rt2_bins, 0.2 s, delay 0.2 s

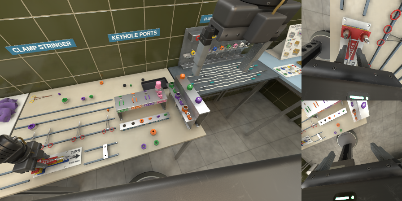R 327 -205 523, 0 0 -100, 0 -100 0, 110. L 313 479 62, 0 0 -100, 99 12 0, 31. Base. Camera 124 -10 691, 61 -9 -79, -14 -99 0

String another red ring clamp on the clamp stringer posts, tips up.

0 128 128 128 128 128 128 0 133 125 152 128 128 142 152 128 128 128
